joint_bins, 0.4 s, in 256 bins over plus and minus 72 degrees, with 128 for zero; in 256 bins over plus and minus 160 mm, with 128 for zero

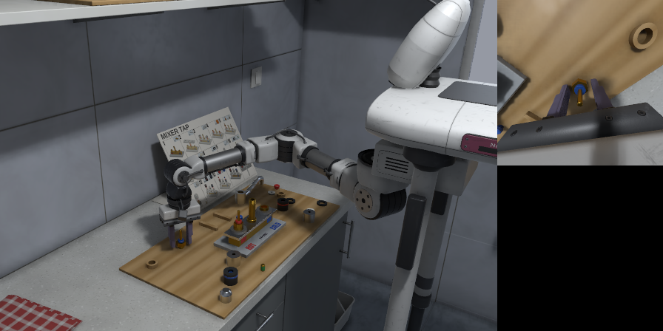R joints 26 94 -95 93 -86 85 -84, 756 185 31, 0 0 -100, 50 87 0, 41. Torso joints 597. Base. Camera -73 1123 801, 50 -78 -39, -84 -55 3

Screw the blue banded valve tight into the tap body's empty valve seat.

128 129 129 128 129 129 128 0 128 128 128 128
